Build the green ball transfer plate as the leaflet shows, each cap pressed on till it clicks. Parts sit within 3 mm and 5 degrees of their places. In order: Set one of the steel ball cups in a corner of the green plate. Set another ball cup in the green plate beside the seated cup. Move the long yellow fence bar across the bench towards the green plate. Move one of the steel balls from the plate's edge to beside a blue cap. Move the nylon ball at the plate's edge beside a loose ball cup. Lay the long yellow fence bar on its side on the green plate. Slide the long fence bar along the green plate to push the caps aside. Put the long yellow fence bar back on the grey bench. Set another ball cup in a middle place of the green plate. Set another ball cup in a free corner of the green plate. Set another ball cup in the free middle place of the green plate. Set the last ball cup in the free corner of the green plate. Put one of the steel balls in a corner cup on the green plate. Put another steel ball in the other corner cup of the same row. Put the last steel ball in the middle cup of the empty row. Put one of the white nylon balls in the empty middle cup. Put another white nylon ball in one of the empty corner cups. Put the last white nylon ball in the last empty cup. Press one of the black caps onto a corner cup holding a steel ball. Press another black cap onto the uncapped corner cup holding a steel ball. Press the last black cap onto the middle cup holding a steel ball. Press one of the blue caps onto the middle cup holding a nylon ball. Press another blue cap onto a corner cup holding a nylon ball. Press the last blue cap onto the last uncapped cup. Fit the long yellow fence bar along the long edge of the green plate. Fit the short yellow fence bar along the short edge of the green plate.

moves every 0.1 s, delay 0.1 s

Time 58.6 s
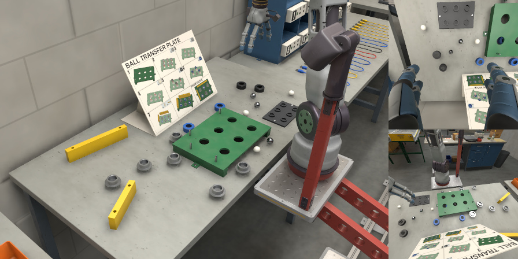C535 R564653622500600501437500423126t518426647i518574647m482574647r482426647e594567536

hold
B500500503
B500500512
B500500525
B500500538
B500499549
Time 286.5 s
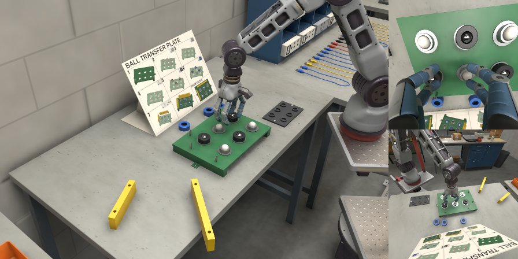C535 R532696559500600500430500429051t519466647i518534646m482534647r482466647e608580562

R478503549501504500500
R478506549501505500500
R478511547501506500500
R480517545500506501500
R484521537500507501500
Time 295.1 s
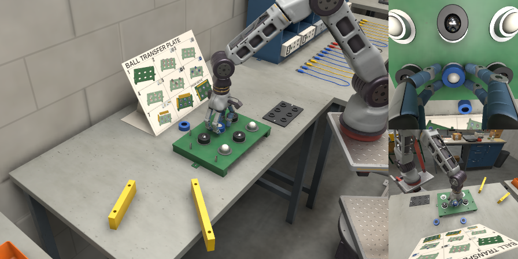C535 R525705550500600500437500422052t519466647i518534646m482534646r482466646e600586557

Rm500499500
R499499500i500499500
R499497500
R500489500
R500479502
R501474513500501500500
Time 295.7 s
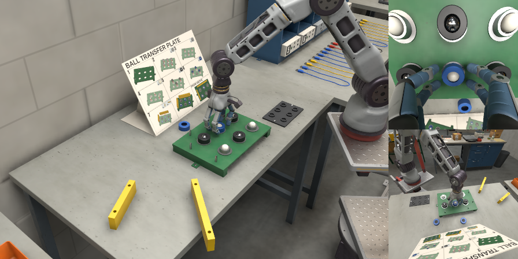C535 R524702550500600500437500422052t518466646i518534647m482534646r482466646e602585557

R502476527500502500500
R503485542500502500500
R504493551500502500500
R504501555
R505503555501502500500
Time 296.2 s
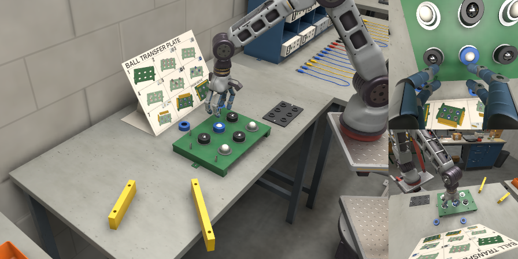C535 R526694568500600499435499424052t518466646i518534647m482534646r482466646e606582567

R505508555501502500500
R505512554500502500500
R503520549500502500500
R503525542501503500500
R503527528501503500500
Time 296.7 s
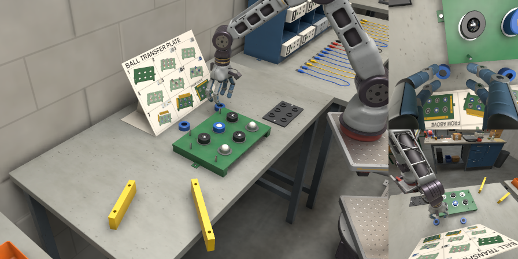C535 R528700595500600499432499427052t518466646i518534647m482534646r482466646e603585579

R502526515
R500516505500501500500
hold
R500500500
R500500500
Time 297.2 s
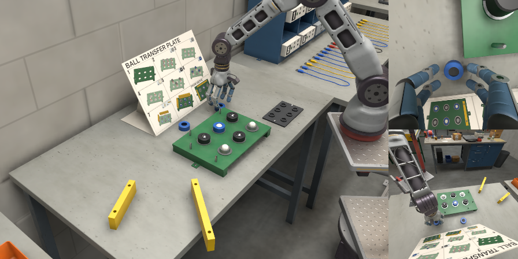C535 R529708601500600500430500428052t518466646i518534647m482534646r482466646e600588581

R500500500
hold
hold
R500505499t500503500i500497500m500497500r500503500
R500509498t500505500i500495500m500495500r500505500
R500513498
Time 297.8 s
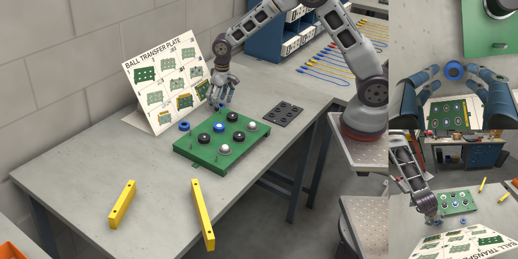C535 R529710601500600500430500428048t518468646i518532647m482532646r482468646e599588581

R500513499t500504500i500495500m500495500r500505500
R500509499t500503499i500494499m500495499r500505499
Rt500512497i500483496m500484496r500517496
Rt500501500i500499500m500499500r500501500
Ri500503501
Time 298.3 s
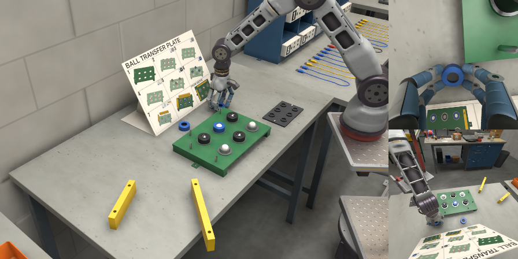C535 R529714600500600500430500428029t518476645i518522645m482522645r482477645e598590582

Rt500501500i500497500m500498500r500502500
Rt500512497i500481494m500482495r500519495
Rt500522492i500468486m500469487r500532487
Rt500500501i500498500m500499500r500501500
Rt500508498i500486496m500488497r500514496
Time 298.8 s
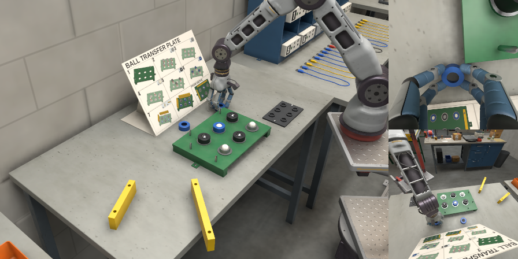C535 R529714600500600500430500428027t519477646i518520645m482521645r482478646e598590582

Rt500518493i500474489m500476490r500527488
Rt500523490i500468484m500469486r500533484
hold
R500498500
R500490500
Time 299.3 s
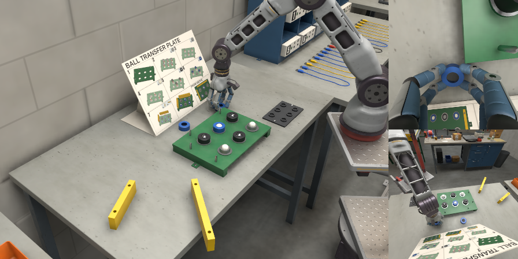C535 R529714600500600500430500428024t519480645i518519645m482519645r482480645e598590582

R500479500
R500465499500499500500
R502457496
R508458487500498500500
R514467477500498500500
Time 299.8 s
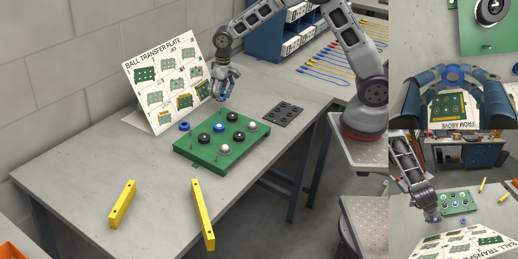C535 R530697598500600500431500427024t520480645i518519645m482519645r482480645e606583579

R520481466500498499500
R524493459500498499500
R527499455500498500500
R528500454
R527501454500499500500
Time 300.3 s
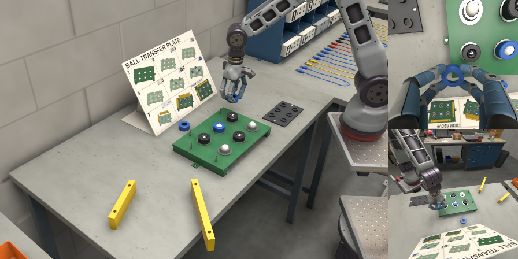C535 R542692578499600500434500425024t520480645i518519645m482519645r482480645e618574569

R526503455
R526504456499498499500
R524506459
R519509468500498500500
R513512479500498500500
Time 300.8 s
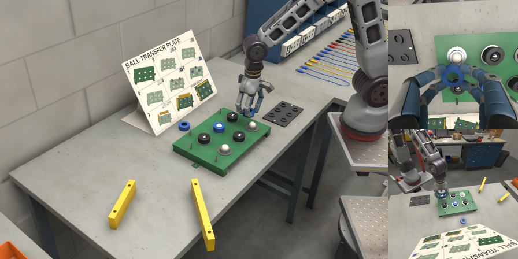C535 R554695557500600501436500423024t520480645i518519645m482519645r482480645e626571561

R507509489
hold
Ri501469485m501471486r501532485
Ri501469485m501471486r501532485
Rt498520492i501469485m501471486r501532485
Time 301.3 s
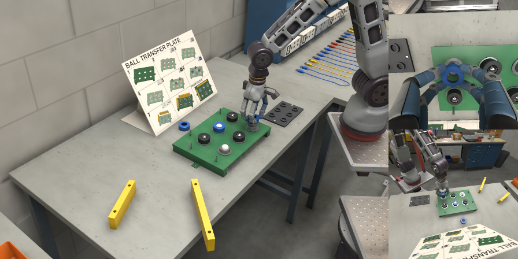C535 R556697554500600500437500423024t519480645i518519645m482519645r482480645e625571560

Ri501469485m501471486r501532485
Ri501469485m501471486r501532485
Ri502469485m502471486r502531485
Rt499520491i502469485m502471486r502531485
Ri502469485m502471486r502531485
R500501500i502469485m502471486r502532485
R500504499i502469485m502471486r502532485
R500507498i502469485m502471486r502532485
R500510498i502469485m502471486r502531485
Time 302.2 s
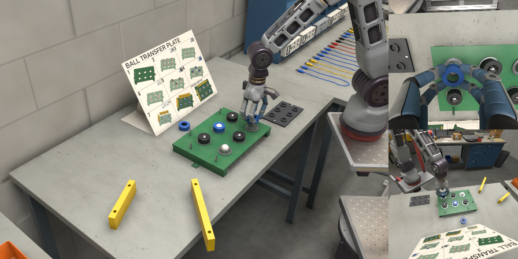C535 R556698553500600500437500423024t519479645i518519645m482519645r482480645e624571559

R500512499i502469485m502471486r502531485
R500512500i502469485m502471486r502532485
R500510500i502469485m502471486r502532485
R500506500i502469485m502471486r502532485
Ri502469485m502471486r502532485
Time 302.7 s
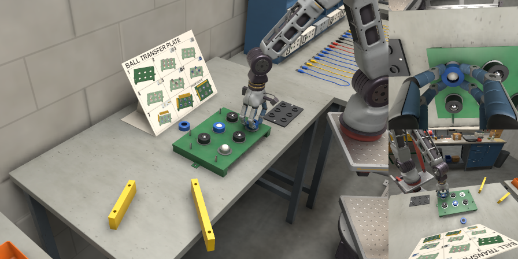C535 R556703553500600500437500423024t519479645i518519645m482519645r482480645e621573559

Ri502469485m502471486r502532484
Ri502469485m502471486r502532485
R500500500t499524488i502464480m502466481r502537480
R500504500t499531483i502456471m502457472r502545471
R500508500t499532482i502454470m502456471r502546469
R500512500i502454469m502456470r502546469
R500515500i502454469m502456470r502546469
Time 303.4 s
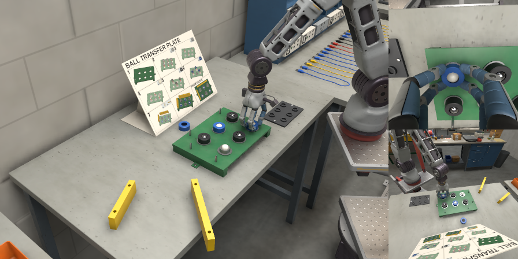C535 R556704553500600500437500423023t519481644i518519645m482519645r482480645e620573559

R500515500t499531483m500456471r500546470
Ri500455470
R501511500
R501507500
R501504500
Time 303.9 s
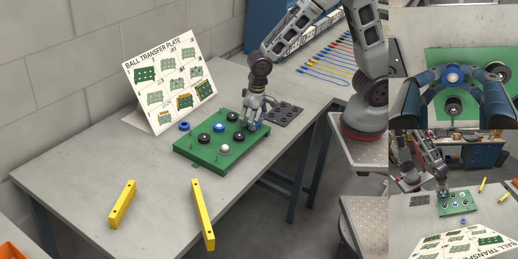C535 R556705553499600500437500422022t520481644i518519644m482519644r482480645e620573559

R501501500
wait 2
Rt499524489i500463480m500465481r500537480
R500501500t499509497i500486495m500487495r500514495
R500500500t500499500i500500501m500500501r500500501
Ri500501500m500501500
Rt500500499r500500499
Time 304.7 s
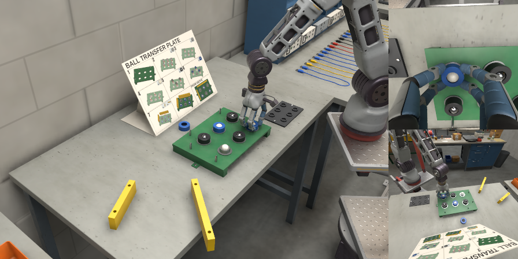C535 R556704553500600500437500423027t520478645i518521645m482521645r482477646e620573559

Rt500500499i500500499m500500499r500500499
Rt500498500i500502500m500502500r500498500
Rt499493501i500509501m500509501r500493501
Rt498487501i500514501m500514501r500488501
Rt498488502i500513501m500514502r500489501
Rt499494501i500506501m500507501r500494501
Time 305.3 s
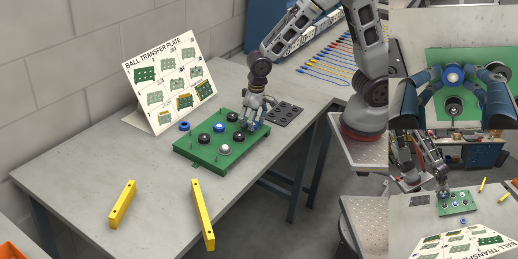C535 R556705553500600500437500423050t519467646i518533646m482532646r482468646e620573559

Rm500502501
Rt500501500m500499500
hold
R500498500
R500488500
R498476500
R487469503
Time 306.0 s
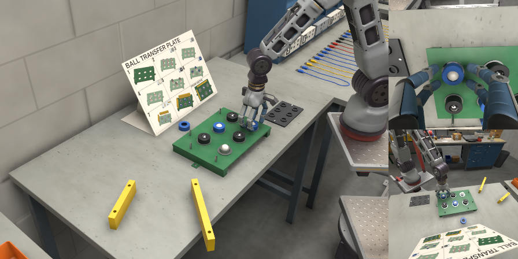C535 R556700553500600500437500423053t519466646i518534647m482534647r482466647e623572559

R472469506
R457479508
R447489510
R441498511
R441500512
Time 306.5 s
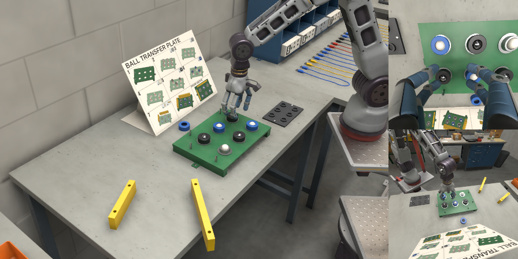C535 R531690558501600500437500423052t519466646i518534647m482534647r482466647e613577561

R441504511
R441507512
R442511511
R444515511
R450523510
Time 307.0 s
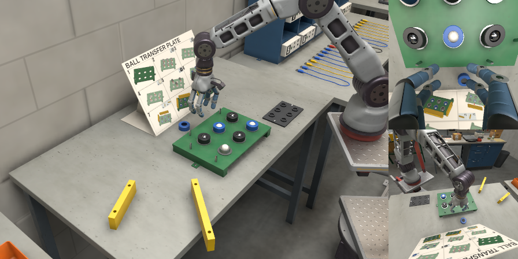C535 R504694563501600500437501423052t519466646i518534647m482534647r482466647e590595563

R457530509
R472532505
R485529503
R495517501
R499508500
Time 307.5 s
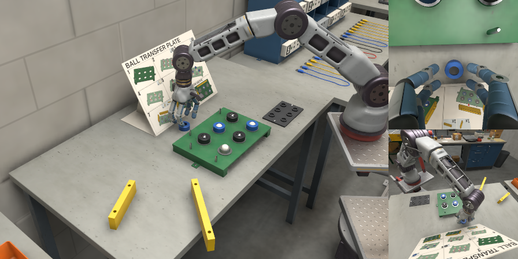C535 R491708566501600500437501423052t519466646i518534647m482534647r482466647e578610565

hold
hold
hold
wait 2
R500504499t500503500i500496500m500497500r500504500
R500509498t500505500i500495500m500495500r500505500
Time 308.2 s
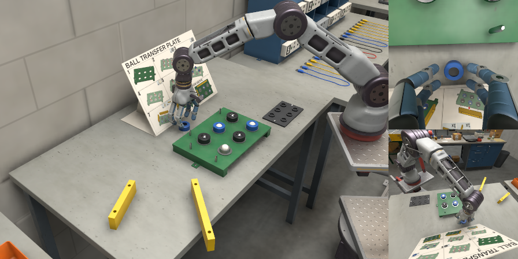C535 R491709566500600500437500423052t519466646i518534647m482534647r482466647e578610564

R500513498i500495500r500505500
R500513499t500505500i500496500m500495500r500505500
R500509500t500506499i500491498m500491498r500510498
Rt500501500i500498500m500499500r500502500
Rt500504500i500493499m500494499r500506499
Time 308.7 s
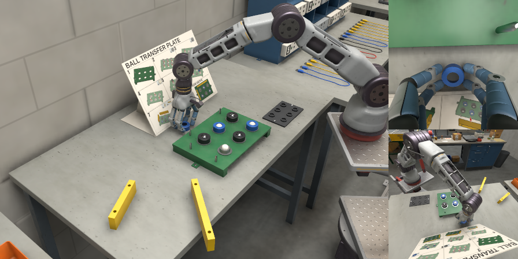C535 R491713566500600500437500423035t519474646i518525646m482525646r482476646e577612564

Rt500499501i500503501m500502501r500497501
Rt500500501i500499500m500500501r500501500
Rt500503500i500497500m500497500r500504500
Rt500505500m500495500r500505500
Rt500506500i500495500r500505500
Rt500505500i500501500m500499500r500499500
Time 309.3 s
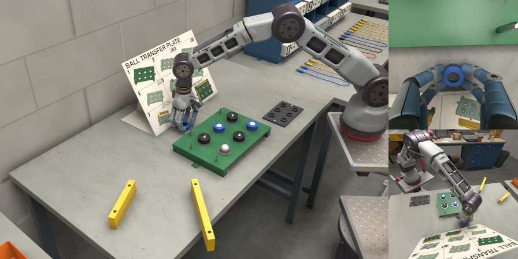C535 R491713566500600500437500423030t519477647i518523647m482523647r482477647e577611564

Rt500508497i500487496m500488496r500513496
Rt500517493i500474489m500474489r500526489
Rt500524488i500463482m500464482r500536482
Ri500466483m500466483
Rt499522490m500468485
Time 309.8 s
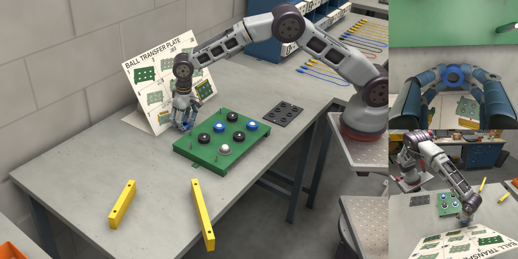C535 R491713566500600500437500423023t520481645i518520645m482520645r482480646e577611564

R500498500
R501488499r500533483
R502475497
R508462489
R515458480
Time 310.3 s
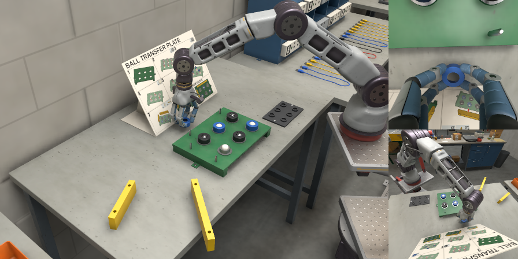C535 R493705564500600500437500423023t520481645i518520645m482520645r482480646e580607563

R525463469
R531474461
R535484455
R535492454
R536497453
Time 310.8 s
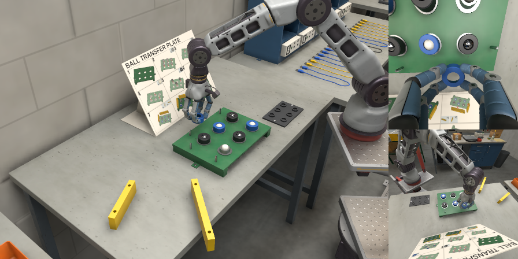C535 R508692544500600500437500423023t520481645i518520645m482520645r482480646e594592554

R537500453
R537503454
R534506457
R527510466
R519513476
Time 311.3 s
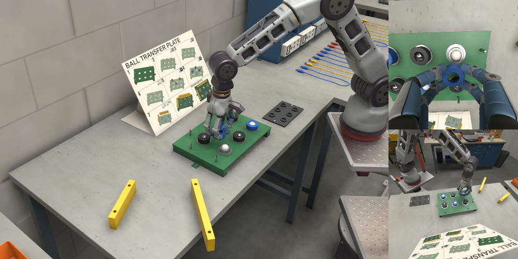C535 R525694522500600501437500423023t520481645i518520645m482520645r482480646e604585545

R509510488
hold
hold
hold
R500500500
hold
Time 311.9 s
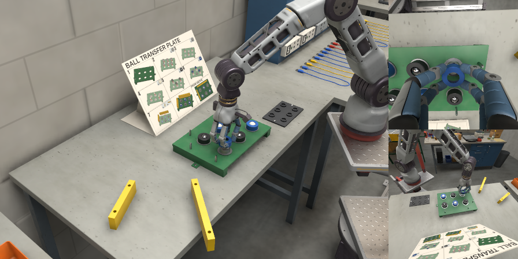C535 R528697519500600500437500423023t520481645i518520645m482520645r482480646e604585543

hold
R500503499
R501507498
R501511498
R501512499
R500512500
R500509500
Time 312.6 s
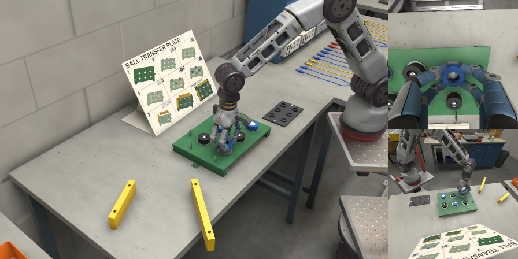C535 R528701518500600500437500423023t520481645i518520646m482520645r482481645e602587542

R500508501i501467484m501468485r501532484
R500508501i501467484m501468485r501532485
Rt498520491i501467484m501468485r501532485
Rt499521491
hold
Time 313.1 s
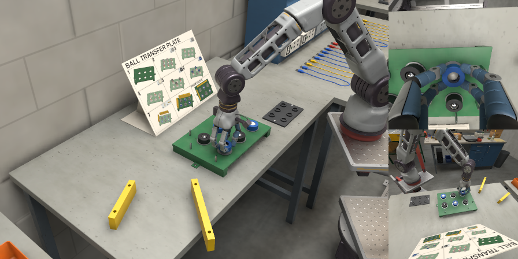C535 R528701518500600501437500423023t519481645i518521646m482520645r482481645e602587542

hold
R500500500
R500494501
R500494501
hold
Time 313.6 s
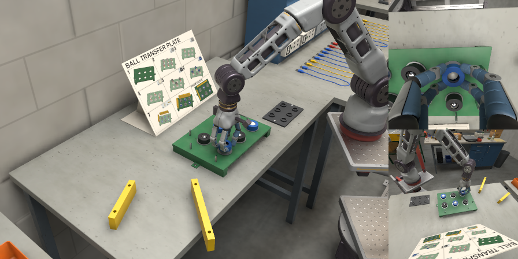C535 R528700518500600501437501423023t520481645i518520646m482520645r482481645e603586542

hold
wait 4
R500501499
R500502499
R500504499
R500505500
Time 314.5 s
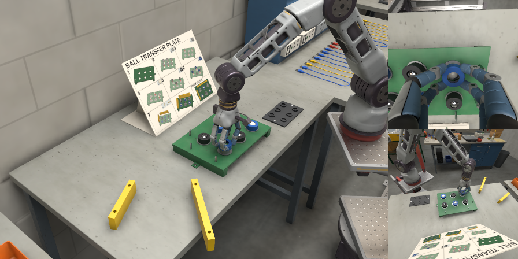C535 R528700518500600500437500423023t520481645i518520646m482520645r482481645e603587542

R500507500
R500508500
R501508500
R501508500
hold
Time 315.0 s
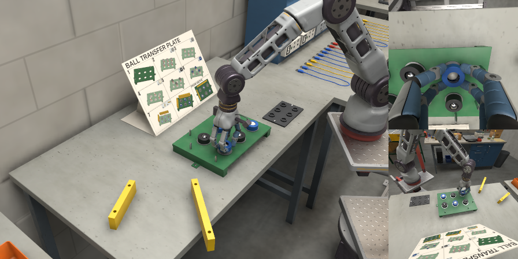C535 R528701518500600501437500423023t520481645i518521646m482520645r482481645e602587542

hold
R500500500
R500494500
R500494500
R500496501
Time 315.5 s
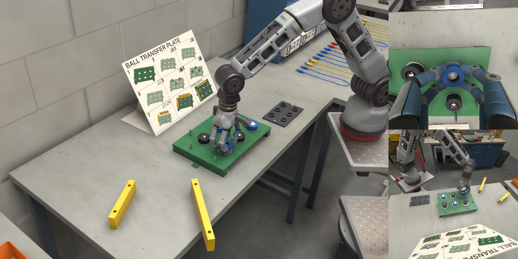C535 R528700518500600500437500423023t520481645i518520646m482520645r482481645e603586542

hold
hold
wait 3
R500501500
R499502501
R499504501
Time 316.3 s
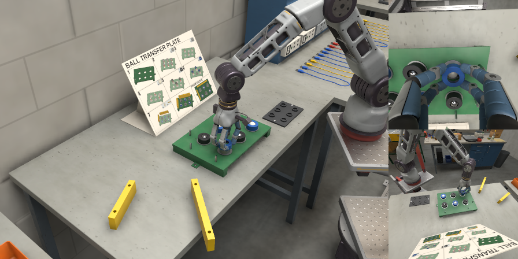C535 R528700518500600500437500423023t520481645i518520646m482520645r482481645e603586542

R499506501
R500508500
R500508500
R500506500
hold
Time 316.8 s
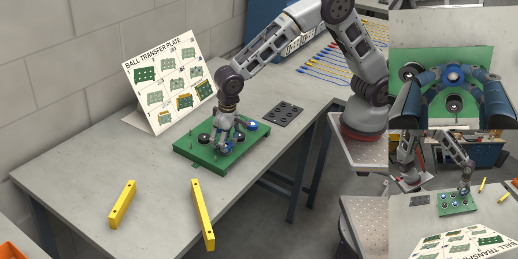C535 R527703518500600500437500423023t520481645i518520646m482520645r482481645e601588542

R500500500
hold
R500500500t499525487i500462479m500463480r500538479
R500504500t498532482i500454470m500455471r500546470
R500509500t498533481i500453469m500454469r500547468
R500512500i500453468
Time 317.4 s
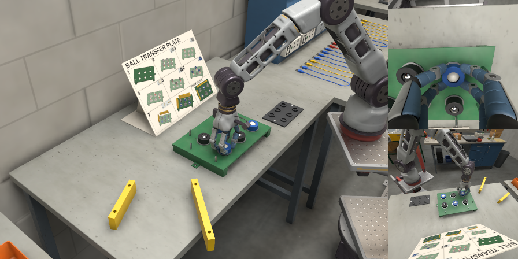C535 R527704518500600500437500423022t520482645i518520645m482519645r482481645e601588542

R500515500i500453469m500454469
R501516500
Ri500453469
R501512500t498533481
R501507500
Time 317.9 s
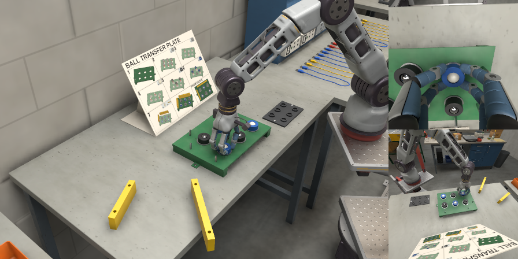C535 R527704518499600500437499423022t520482645i518520645m482519645r482481645e601588542

R501504500
R501502500
hold
hold
hold
